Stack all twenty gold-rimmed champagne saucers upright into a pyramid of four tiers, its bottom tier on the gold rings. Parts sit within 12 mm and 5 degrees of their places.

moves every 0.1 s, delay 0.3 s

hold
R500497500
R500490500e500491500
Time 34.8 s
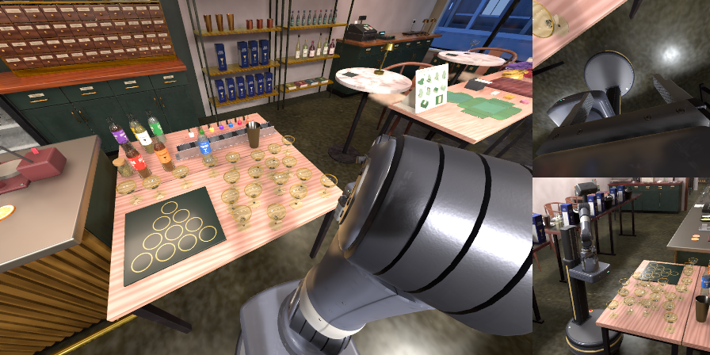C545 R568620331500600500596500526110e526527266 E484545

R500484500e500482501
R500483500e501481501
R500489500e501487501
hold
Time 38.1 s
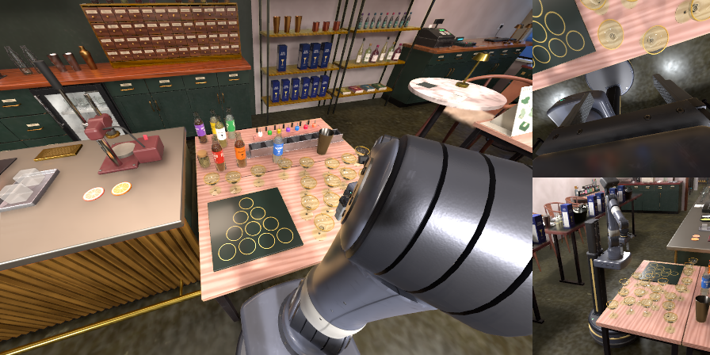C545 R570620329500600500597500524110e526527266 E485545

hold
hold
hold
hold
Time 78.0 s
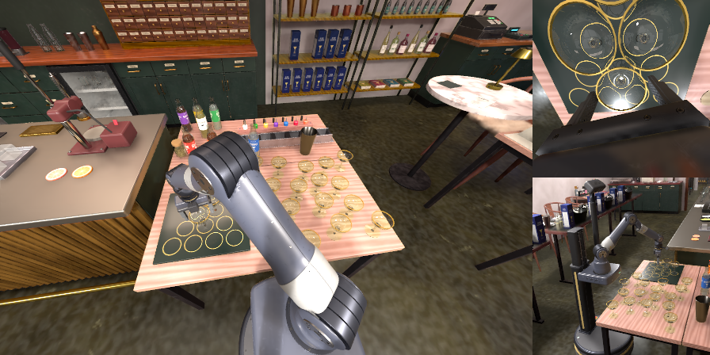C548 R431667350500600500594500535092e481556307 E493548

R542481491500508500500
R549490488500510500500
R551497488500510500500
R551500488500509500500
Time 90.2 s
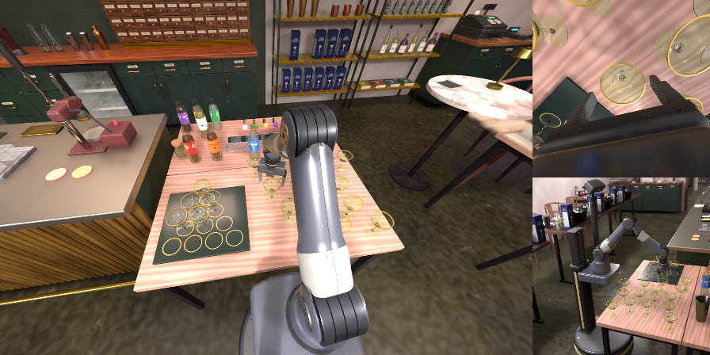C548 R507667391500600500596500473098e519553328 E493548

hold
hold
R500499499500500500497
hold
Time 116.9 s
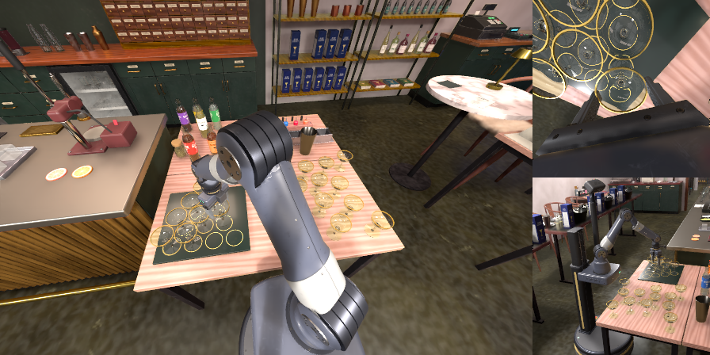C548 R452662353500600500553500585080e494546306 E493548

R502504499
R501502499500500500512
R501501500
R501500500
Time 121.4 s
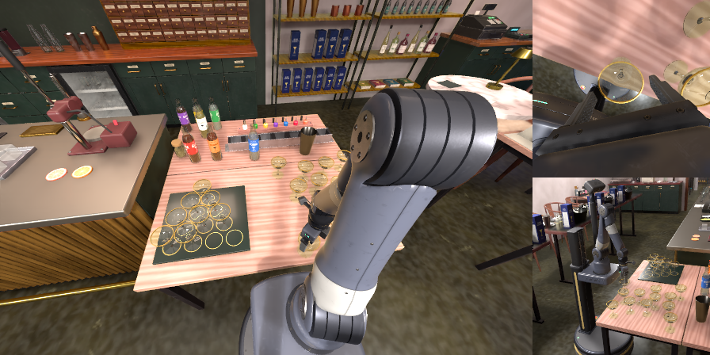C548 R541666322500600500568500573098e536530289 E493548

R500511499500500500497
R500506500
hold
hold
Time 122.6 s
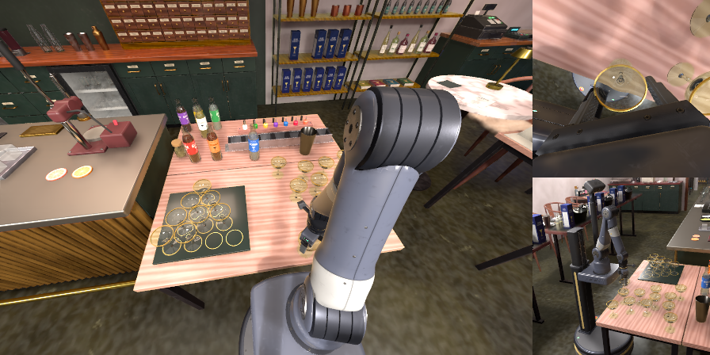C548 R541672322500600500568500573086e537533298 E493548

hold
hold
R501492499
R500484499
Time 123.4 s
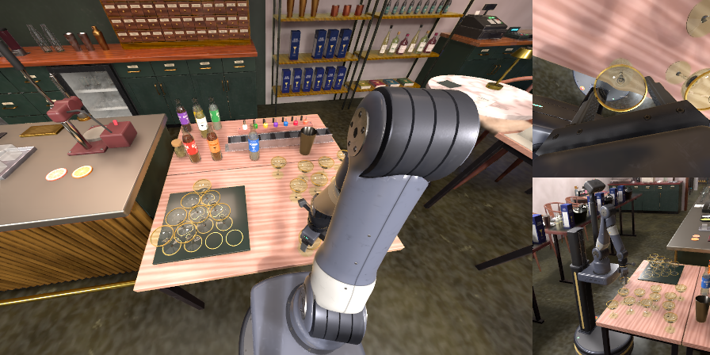C548 R541668321500600500568500573083e537531293 E493548

R458475504500502500500
R454481504500502501500
R452484504500502501500
R452484505500503501500
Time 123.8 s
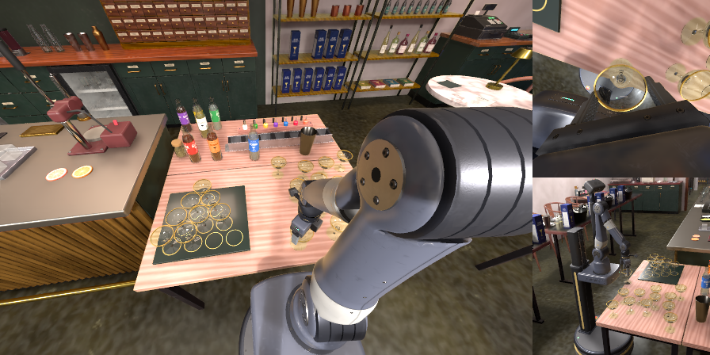C548 R529653323501600500570499572083e532526274 E493548

R452484505
R452484504500502501500
R451484504500503501500
R450484505
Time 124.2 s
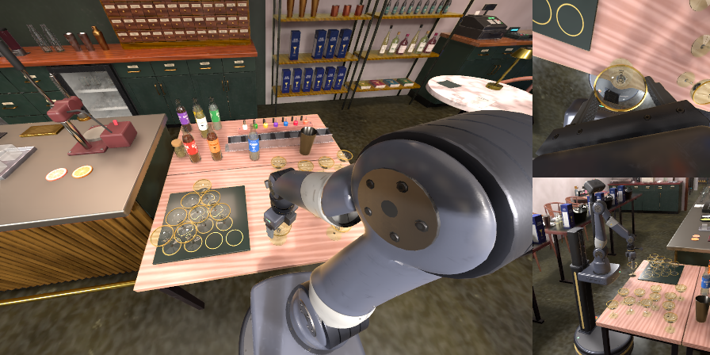C548 R508646325500600500572499569083e530526270 E493548

R450485505499502501500
R450487505499502501500
R449490505500502500500
R449493505500503500500
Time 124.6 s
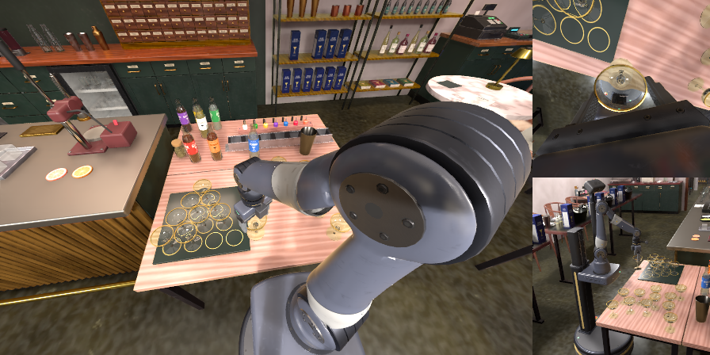C548 R487639327500600500574499567083e527527273 E493548

R449496505
R451498505500502501500
R457503504500502501500
R466507502500502501500
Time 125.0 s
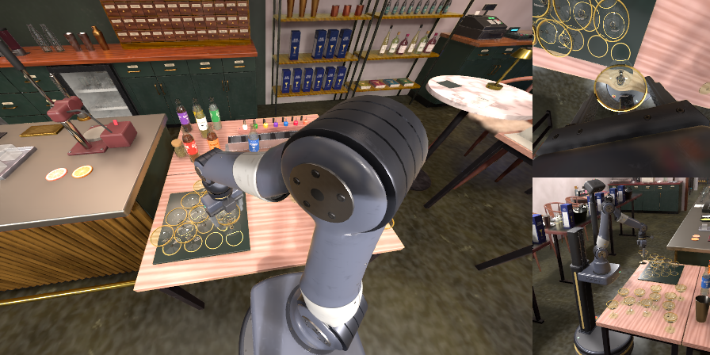C548 R465635329501600500577499564083e517529279 E493548

R476507502
R486505501500501501500
R494503501
R498500500
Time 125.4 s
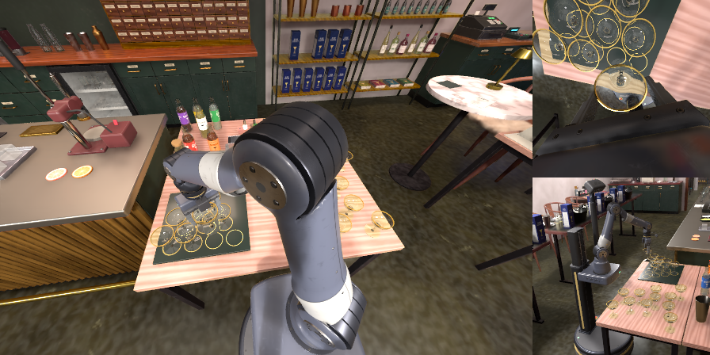C548 R448637331501600500578500562083e505533286 E493548

hold
hold
hold
hold
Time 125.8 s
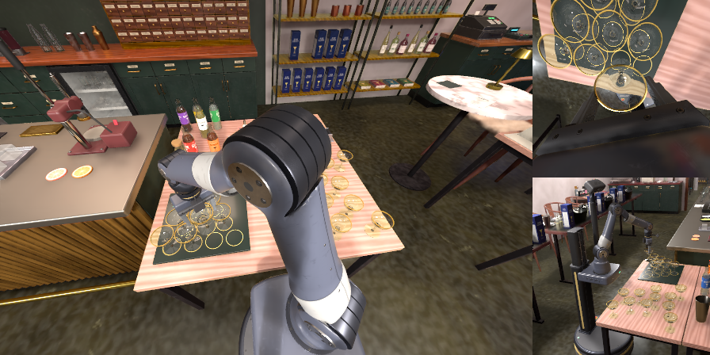C548 R445638331500600500579500561083e502535287 E493548

hold
hold
R502499500
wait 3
R501507499
R501516499
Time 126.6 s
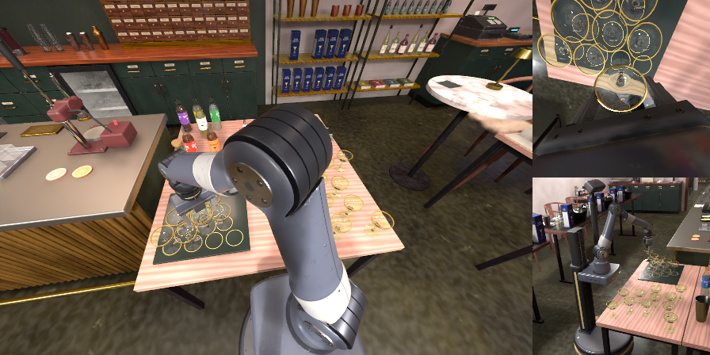C548 R445638332500600500579500561083e502535287 E493548

R501526500
R501534500
R502542499
R502545499
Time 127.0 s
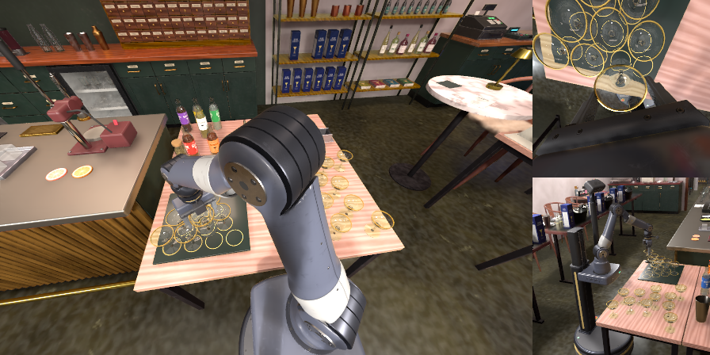C548 R445643331500600500579500561083e501535288 E493548

R502538500
R501526500
R501517500
R501510499
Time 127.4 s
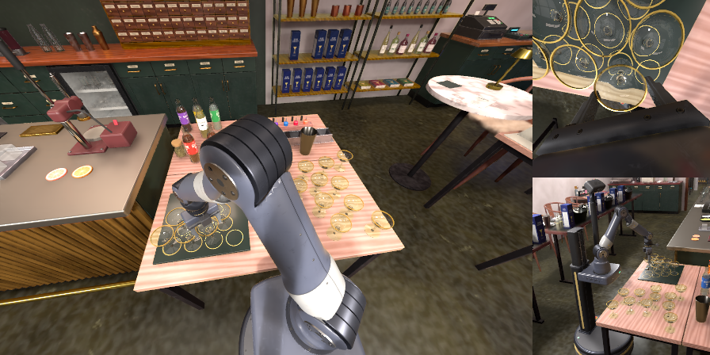C548 R445662331500600499579500562083e493541294 E493548

R501504500
R501502500501500500507
R501501500
R501500499500500500500
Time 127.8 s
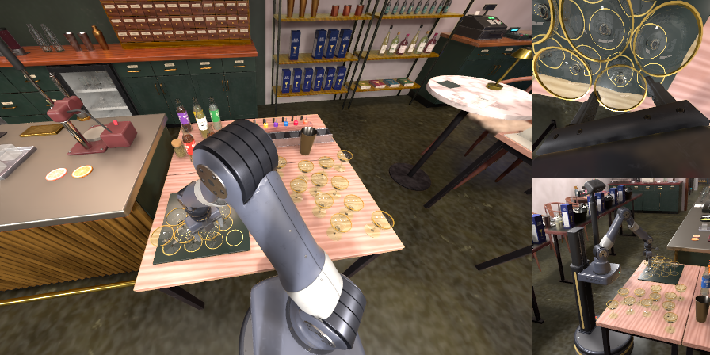C548 R445669331500600500579500562083e488545297 E493548

hold
hold
hold
R501492499
R501483500
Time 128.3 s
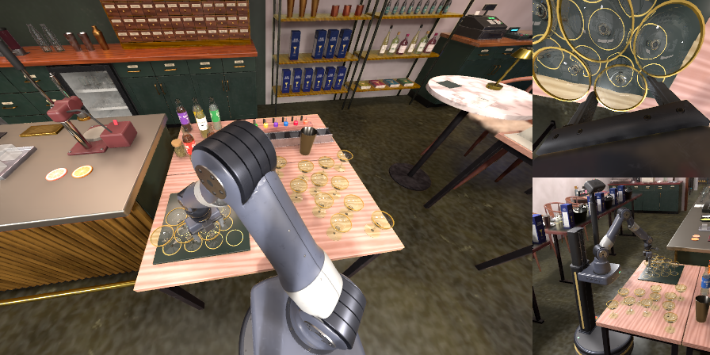C548 R445669331500600500579500562090e488545298 E493548

R504474504
R509469511500500500509
R517472523
R525481534501499501500
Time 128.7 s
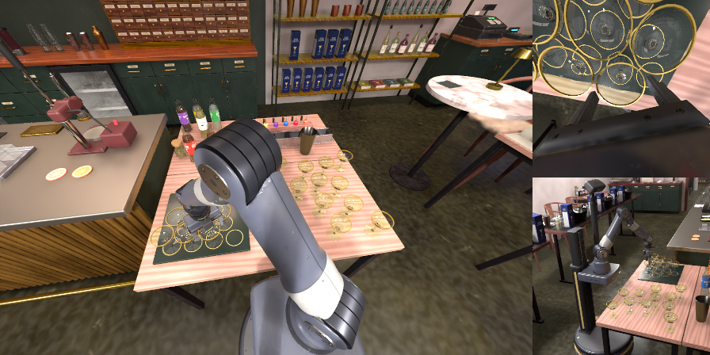C548 R445665332500600500579500562090e490544296 E493548

R529491540
R530497541501499501500
R530499542501498501500
R531499543502498501500
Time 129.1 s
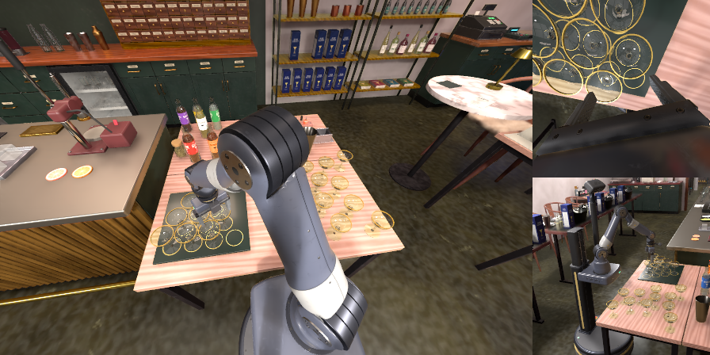C548 R453654343499600501578500562099e498540296 E493548

R531500543502499501500
R531500543502499501500
R531500542502499501500
R531500542502499501500
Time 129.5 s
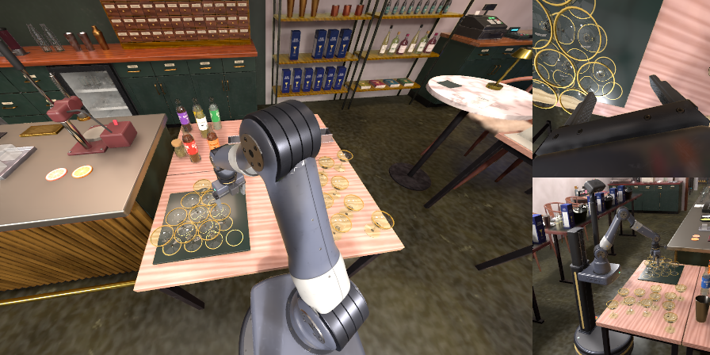C548 R467654361497600502577501564099e504541304 E493548

R531501542502499501500
R531501542502499501500
R531501542502499501500
R531501542501498501500
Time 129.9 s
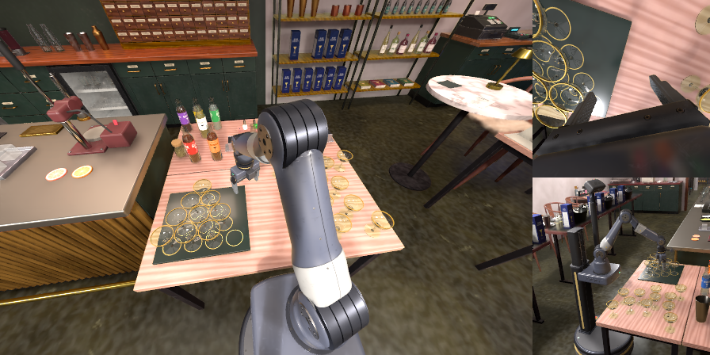C548 R480655380495600504576501565099e509545313 E493548

R530501542501498501500
R531502543502499501500
R530502542502499501500
R530502542502499501500
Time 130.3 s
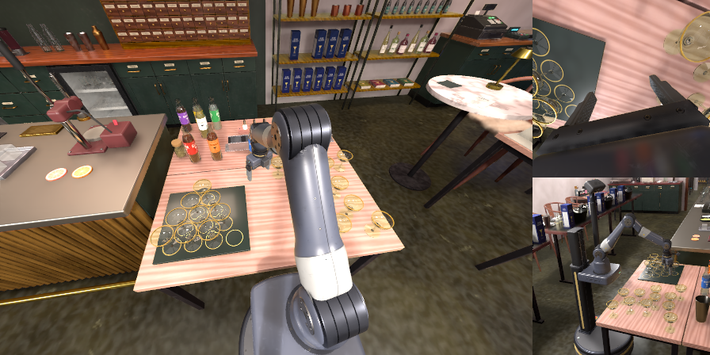C548 R494655398494600505574501567099e515551324 E493548

R530503541502499501500
R530505540502499501500
R524512533502499501500
R517518523502499501500
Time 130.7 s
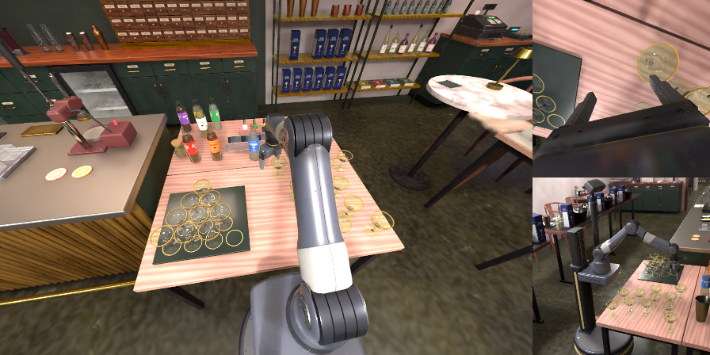C548 R507657417492599508573501568099e521561334 E493548

R510518514
R505513507501499500500
R502507502
R501502500
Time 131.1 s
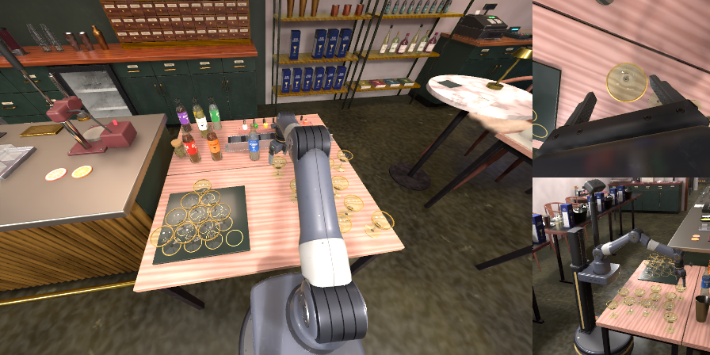C548 R517663429490599509572501570099e526574344 E493548

hold
hold
hold
hold
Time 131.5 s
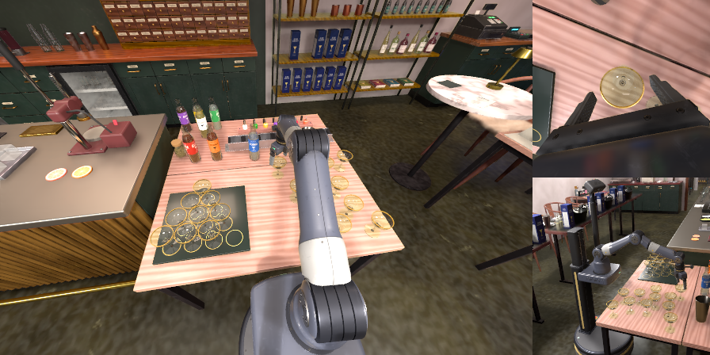C548 R517666431490599510571500570099e527578345 E493548

hold
R500499498
hold
R500499499
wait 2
R501506498
R502513498500500500497
R502515498
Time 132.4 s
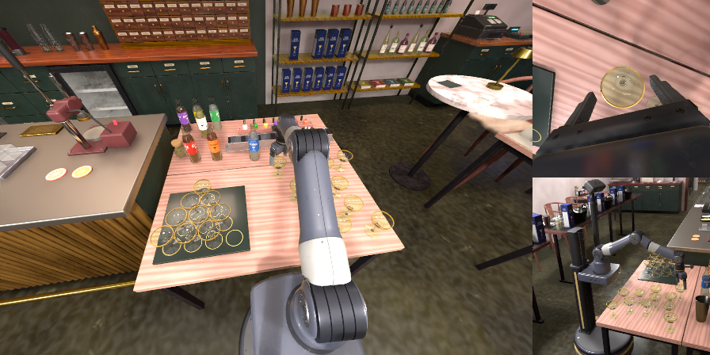C548 R517666431490599510571500570099e527578345 E493548

R502511499501500500497
R501505499
hold
hold
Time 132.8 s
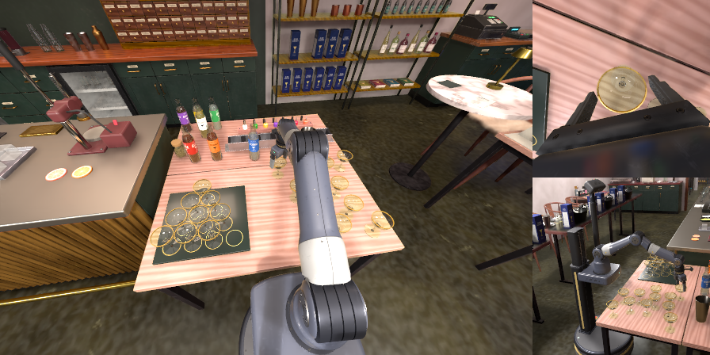C548 R518671430490599510571500570092e527579346 E493548

R500499499500500500497
hold
R501500499500500500497
hold
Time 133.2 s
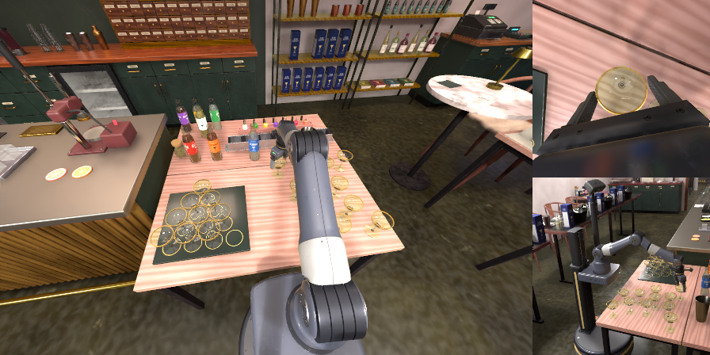C548 R518672430490599510571500570089e527580346 E493548

R500499500500500500497
hold
R500499499500500500497
hold
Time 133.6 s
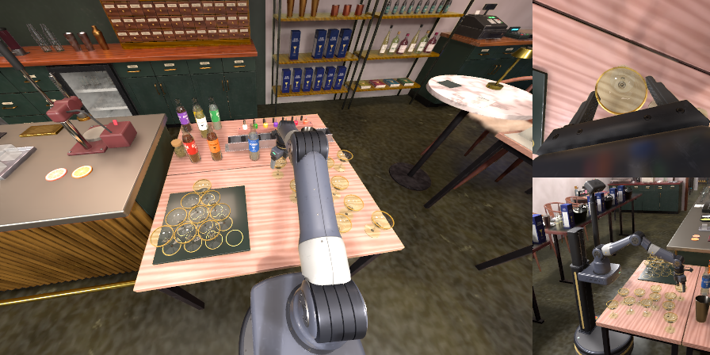C548 R518672430491599510571500570083e527580346 E493548

R501499499500500501497
hold
R501499499500500500500
hold
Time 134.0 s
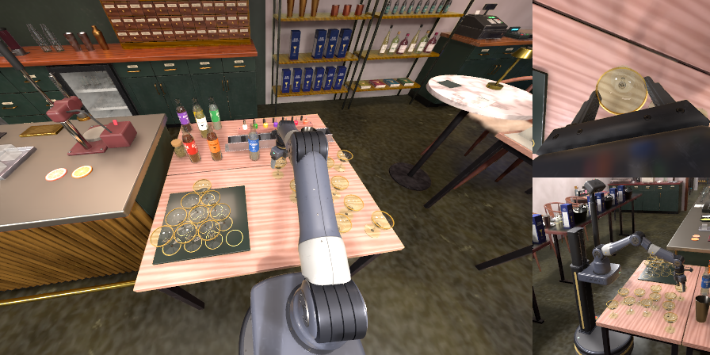C548 R518672430490599510571500570080e527580346 E493548

hold
R500491499
R500482498
R498471494
R494464487500499500500
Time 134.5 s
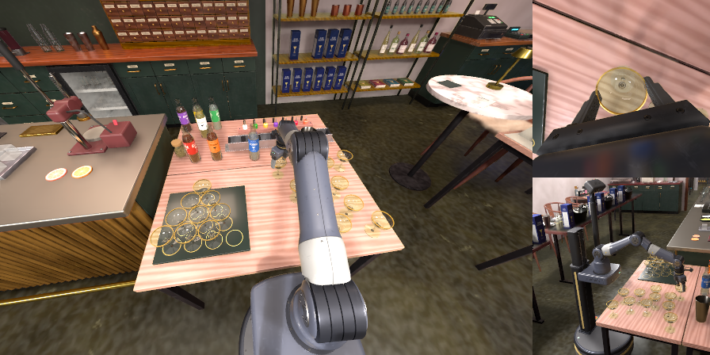C548 R518672430490599510571500570079e527580346 E493548

R487463475500498500500
R481469463500497500500
R477476455500496500500
R476481452500496500500
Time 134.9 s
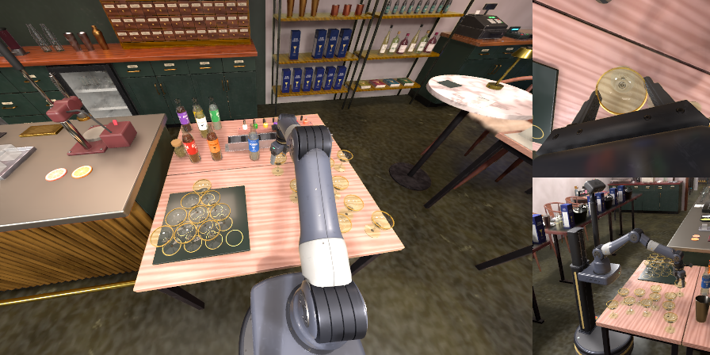C548 R516661428490599510571500570079e527572342 E493548

R475483451500496500500
R475483451499496500500
R475483451499495500500
R476483452500495500500
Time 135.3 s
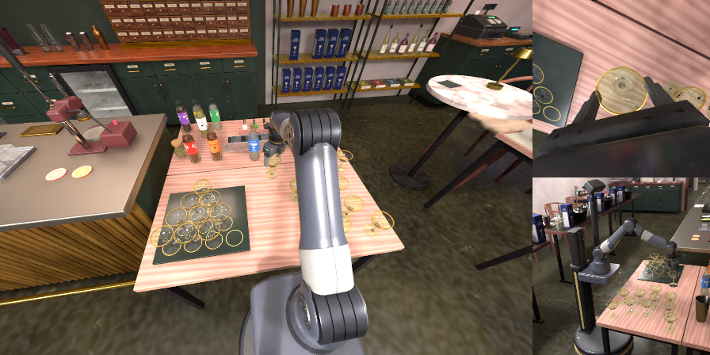C548 R507650410490599510567500574079e523554329 E493548

R475483451500496500500
R475483452499496501500
R476484452499496501500
R475485451500495500500
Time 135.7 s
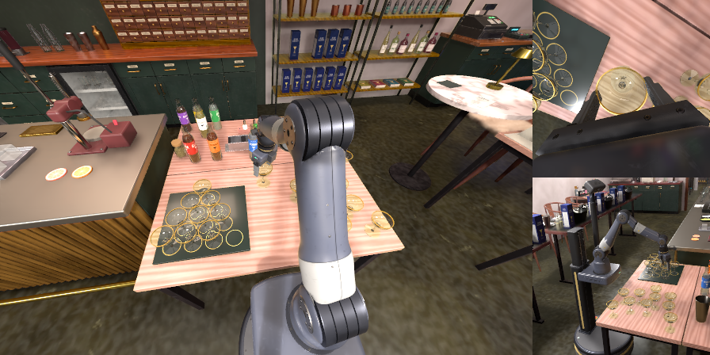C548 R495643390489599509562499579079e519542313 E493548

R475488451500495500500
R475492451499496500500
R475495450499496500500
R475498452499496500500
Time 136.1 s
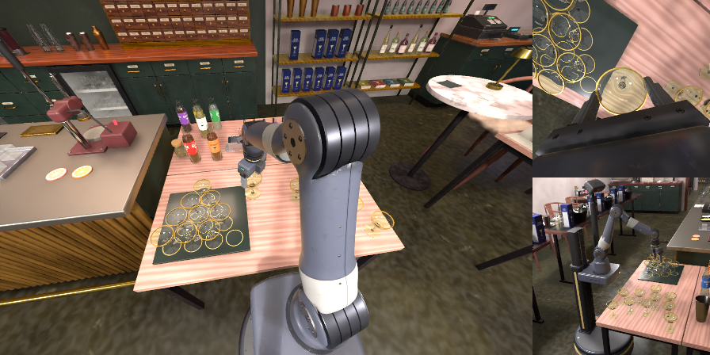C548 R484637369489599509557499582079e518534297 E493548

R478502458500496501500
R483506466500496501500
R488507475499497500500
R492505485499498500500
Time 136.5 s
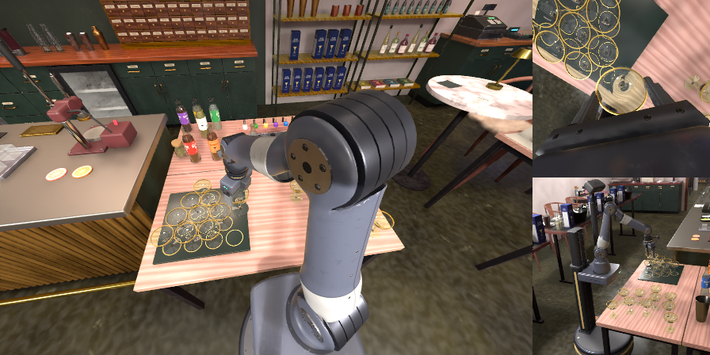C548 R472635348489599507551500586079e518530285 E493548

R496503493
R500501497
R501500499
hold
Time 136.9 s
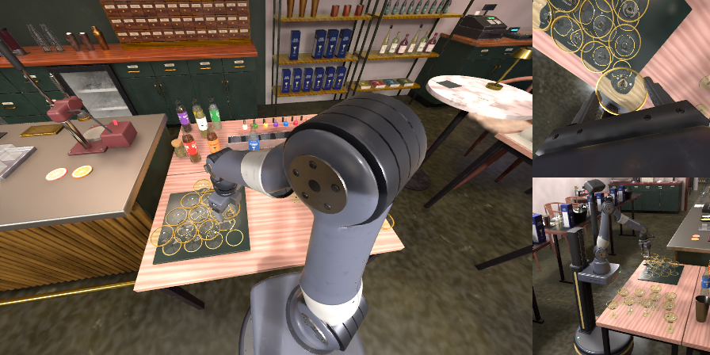C548 R465637336488599507547500588079e518529281 E493548

hold
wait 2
R501499501
hold
hold
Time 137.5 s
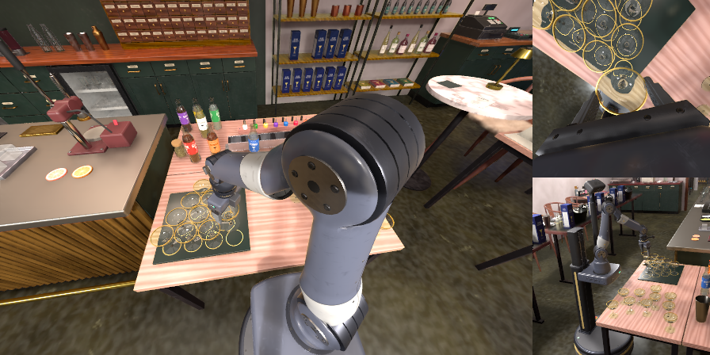C548 R465638336488599507547500588079e517529281 E493548

hold
R501507500
R501516500
R500526500
R500534500
